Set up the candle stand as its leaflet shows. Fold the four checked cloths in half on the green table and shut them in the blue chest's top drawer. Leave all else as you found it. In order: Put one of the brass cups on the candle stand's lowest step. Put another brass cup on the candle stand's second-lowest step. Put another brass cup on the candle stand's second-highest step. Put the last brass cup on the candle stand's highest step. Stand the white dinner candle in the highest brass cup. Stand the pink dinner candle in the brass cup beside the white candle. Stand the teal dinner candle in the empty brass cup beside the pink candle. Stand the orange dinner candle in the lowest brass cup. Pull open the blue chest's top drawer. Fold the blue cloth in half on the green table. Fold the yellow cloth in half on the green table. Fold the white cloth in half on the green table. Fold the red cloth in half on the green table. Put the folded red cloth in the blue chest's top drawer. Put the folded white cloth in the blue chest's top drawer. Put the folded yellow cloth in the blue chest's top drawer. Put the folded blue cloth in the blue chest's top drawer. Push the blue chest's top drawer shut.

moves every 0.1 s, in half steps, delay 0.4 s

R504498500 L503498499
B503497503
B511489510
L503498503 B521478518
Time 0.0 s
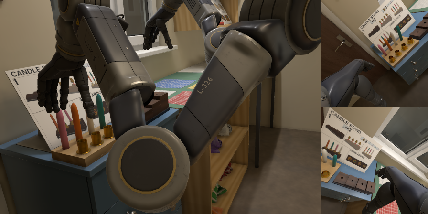C517 R496518502500600500423500564096t515488623i521606624m504606625r487607622l472604602e541519438 L450541391500600500577500436096t515512623i521394624m504394625r487393622l472396602e494543323

B531469526
R501506512 B537463531
B540460534
B540460534
R503494493 B537464532
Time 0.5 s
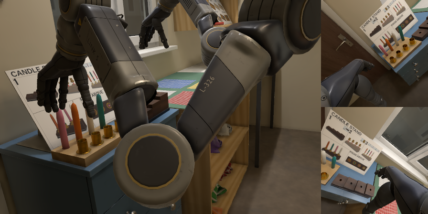C517 R493517505500600501421500562096t515488623i521606624m504606625r487607622l472604602e539519443 L449541392500600501579500438096t515512623i521394624m504394625r487393622l472396602e495543327

B530471526
B520479518
B509490509
hold
hold
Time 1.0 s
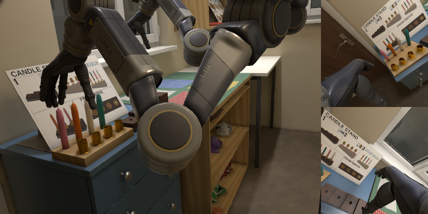C517 R473518523500600500414500551096t515488623i521606624m504606625r487607622l472604602e529519465 L445541406500600500586500449096t515512623i521394624m504394625r487393622l472396602e500543344

hold
hold
hold
hold
hold
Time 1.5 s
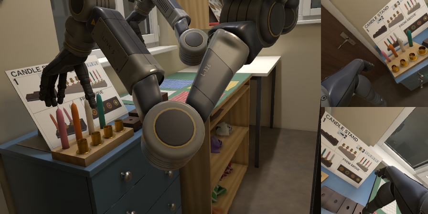C517 R470517524500600500413500549096t515488623i521606624m504606625r487607622l472604602e526519470 L445541406500600501587500451096t515512623i521394624m504394625r487393622l472396602e501543348

hold
hold
hold
R503498503
R505494509501500503500
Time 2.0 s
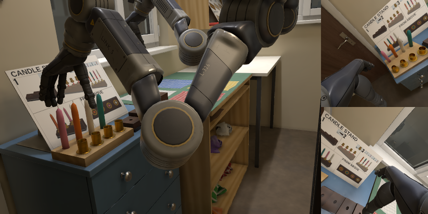C517 R469518525500600500413500549096t515488623i521606624m504606625r487607622l472604602e526519470 L444541407500600500587500451096t515512623i521394624m504394625r487393622l472396602e501543349

R508488517503502503500e498504514
R510482526504504506500e498508525
R513478534505504509500e498510534
R516472542509504510500e498510539
R520466548510506511500e499512548
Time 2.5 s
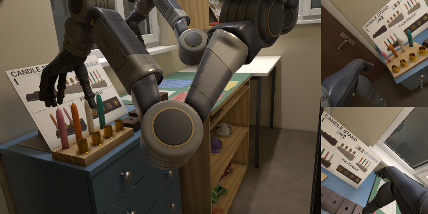C517 R469517526499600501413499549096t515488623i521606624m504606625r487607622l472604602e526519471 L444541407500600500587500451096t515512623i521394624m504394625r487393622l472396602e501543349

R525460552512506512500e501514557
R528458556516504514500e505516568
R532458556519504512500e510518572
R536458553519502511500e515520576
R539460550520500509500e521520581
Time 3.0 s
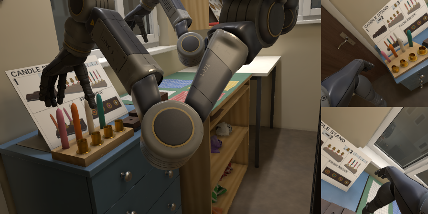C517 R472511536492599507415489552096t515488623i521606624m504606625r487607622l472604602e525522480 L444541407500600500587500451096t515512623i521394624m504394625r487393622l472396602e501543349

R541466546524498506500e529522587
R541476542525496502500e538524587
R541490540523494497500e547526586
R542506538523492493500e555528583
R542526538521490487500e566534579
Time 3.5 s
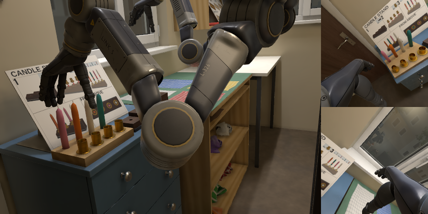C517 R481498553481594528419469550096t515488623i521606624m504606625r487607622l472604602e528527500 L444541407500600500587500451096t515512623i521394624m504394625r487393622l472396602e501543349

R542544538519490482500e576536575
R545562542514488478500e587540566
R550578541508486477500e592542554
R553590539503484477500e596544540
R556598531497484477500e600544531
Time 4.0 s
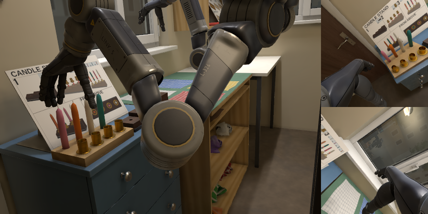C517 R492500564485587547413466536096t515488623i521606624m504606625r487607622l472604602e543535524 L444541407500600500587500451096t515512623i521394624m504394625r487393622l472396602e501543348

R560602522492484479500e600542520
R563602510488484482500e600540507
R564600499485484485500e596538494
R562596488481482488500e590536485
R558590477480482491500e584534478
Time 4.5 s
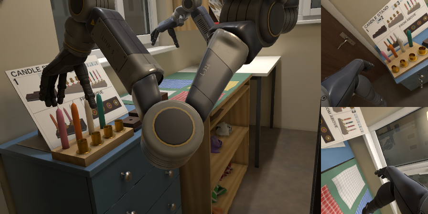C517 R506524574498587550404485522096t515488623i521606624m504606625r487607622l472604602e569546538 L445541407500600500587500451096t515512623i521394624m504394625r487393622l472396602e501543348

R555582469478484495500e576532470
R548574464476486500500e566530464
R543564462476488505500e558528458
R536554463476492509500e550526456
R529544465477494512500e540524454
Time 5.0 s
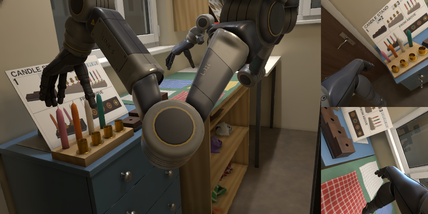C517 R522549572501593538400498508096t515488623i521606624m504606625r487607622l472604602e595557535 L445541407500600500587500451096t515512623i521394624m504394625r487393622l472396602e501543349

R523536468480494515500e530522452
R517528472482496516500e524520451
R511520479484500517500e517518457
R507512484488502519500e511516459
R506508487490502518500e507514464
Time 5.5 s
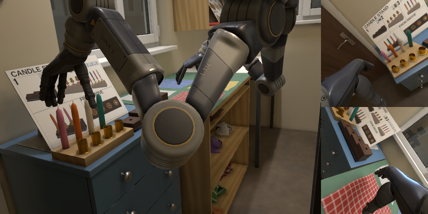C517 R532567560491598515400492498096t515488623i521606624m504606625r487607622l472604602e610565523 L445541407500600500587500451096t515512623i521394624m504394625r487393622l472396602e501543349

R504504491492502514500e502510470
R503502493494502513500e502508477
R503502497496502509500
R503500497498500505500
R503500499499500502500
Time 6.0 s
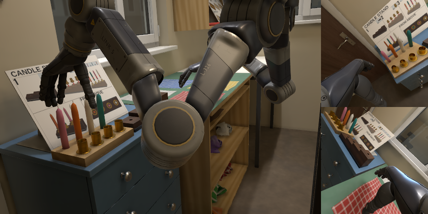C517 R534571555475597503403475500096t515488623i521606624m504606625r487607622l472604602e615570510 L445541407500600500587500451096t515512623i521394624m504394625r487393622l472396602e501543349

hold
hold
hold
hold
R503498499
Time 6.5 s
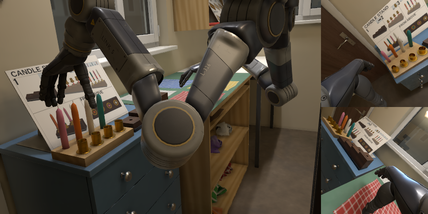C517 R534572554469595501405469501096t515488623i521606624m504606625r487607622l472604602e615572506 L445541407500600500587500451096t515512623i521394624m504394625r487393622l472396602e501543349

hold
R503498499
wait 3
Lr500502501
Li501500500m501500500r500525500l501510505
Li502500500m502500500r501555484l504540505
Li502500500r502558458l507561483
Lr502535448l506549456
Lr501510464l503521458
Ll500503478
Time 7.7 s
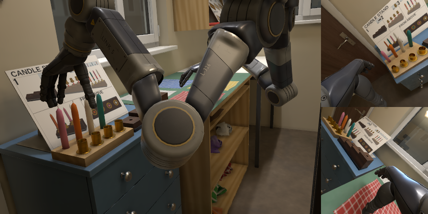C517 R534571554469595501405469501096t515488623i521606624m504606625r487607622l472604602e615572506 L445541407500600500587500451096t515512623i522395624m505394625r488412623l473403606e501543349

Ll500499492
Lt500495501i500508501m500505500l500499496
L501502503t500488501i500515501m500512500
L502506505t500487501i501514500m500512500
L500510511t500487500i501511500m500512500
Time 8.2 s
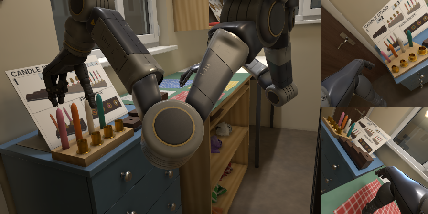C517 R534571554469595501405469501096t515488623i521606624m504606625r487607622l472604602e615572506 L445541407500600500587500451096t515512623i523394624m506394625r490460567l478462563e501543349

L497514516t500488500i500512500m500512500
L497518521t500487500i500511500m500512500
L499520522t500495500i500505500m500511500
L499522522t500496500i500503500m500505500
L497522523t500497500m500503500
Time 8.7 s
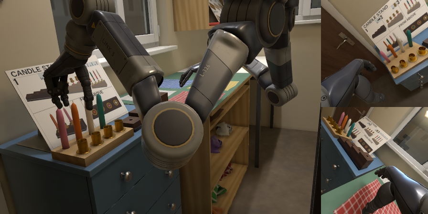C517 R534571554469595501405469501096t515488623i521606624m504606625r487607622l472604602e615572506 L444542408500600500587500451073t515498624i524412625m506408625r490460567l478461560e501543349

L497522523t500496500
L497522523t500495500i500503500m500504500r500500499l501500499
L497522523t499500500i500501500m501500500
L497522523t500501500i500499500
L497522521t500501500m500499500
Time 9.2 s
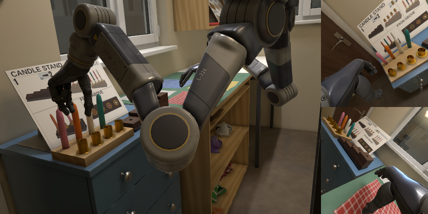C517 R534571554469595501405469501096t515488623i521606624m504606625r487607622l472604602e615572506 L443549415500600500587500451048t515485624i524423625m506422625r490460567l478461560e500546353

L498522523i500499500
L497522523
L497520521
L498518519e498502505
L499516517
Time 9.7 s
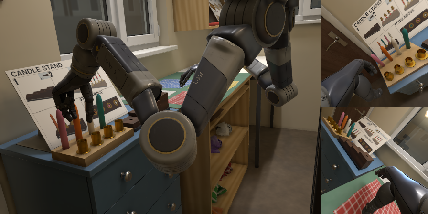C517 R534571554469595501405469501096t515488623i521606624m504606625r487607622l472604602e615572506 L442555421500600500587500451046t515484624i524423625m506423625r490460566l479461559e500549356

L500510511
L499506506
hold
hold
L503498499
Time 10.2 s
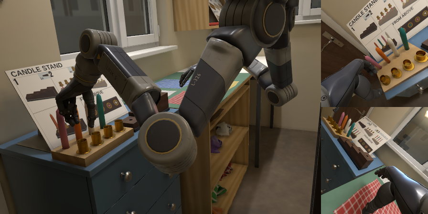C517 R534571554469595501405469501096t515488623i521606624m504606625r487607622l472604602e615572506 L441561427500600500587500451046t515484624i524423625m506423625r490460566l479461559e500551359

hold
hold
L503498497
hold
L503498499
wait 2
L500502500
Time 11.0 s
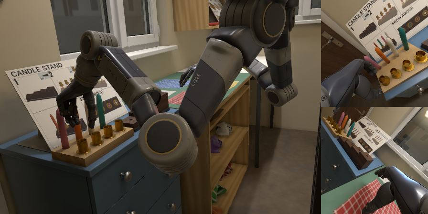C517 R534571554469595501405469501096t515488623i521606624m504606625r487607622l472604602e615572506 L441561427500600500587500451046t515484624i524423625m506423625r490460566l479461559e500551359

L499506502
L497512503
L494518504
L491524505
L490528507
L490530507
L493530506499498502500
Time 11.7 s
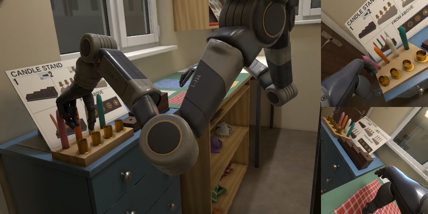C517 R534571554469595501405469501096t515488623i521606624m504606625r487607622l472604602e615572506 L440563428500600500587500451046t515484624i524423625m506423625r490460566l479461559e500552360

L497530501
L500528500
L501526498
L501524498e510504498
L503518499
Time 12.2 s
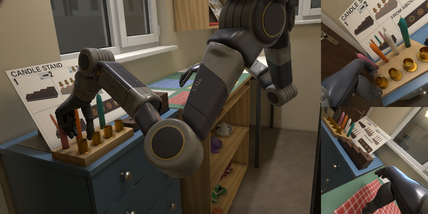C517 R534571554469595501405469501096t515488623i521606624m504606625r487607622l472604602e615572506 L437571430500600500588500452046t515484624i524423625m506423625r490460566l479461559e502555362

L501508498
L500502500
L502500501
hold
hold
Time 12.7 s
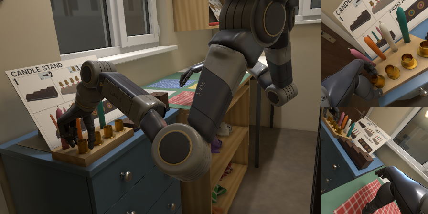C517 R534571554469595501405469501096t515488623i521606624m504606625r487607622l472604602e615572506 L437578430500600500588500452046t515484624i524423625m506423625r490460566l479461559e506557362

Lt500496500i500504500m500504500
Lt500495500i500505500m500505500
Lt500495500i500505500m500505500
Lt500496500i500505500m500505500
Lt500496500i500505500m500505500
Lt500496500i500505500m500505500
